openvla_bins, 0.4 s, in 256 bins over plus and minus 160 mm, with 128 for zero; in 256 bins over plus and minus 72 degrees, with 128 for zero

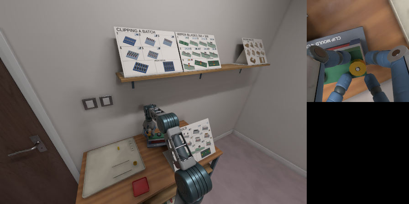R -36 291 923, 1 89 45, -61 -35 71, 41, tips 0 -30 157, 30 0 157, 0 30 157, -29 0 157. Base. Camera 1589, 0 -89 -45

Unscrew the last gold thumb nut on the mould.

128 128 128 128 204 167 65 128 128 128 128 128 128 128 128 128 128 128 128 128 128 128
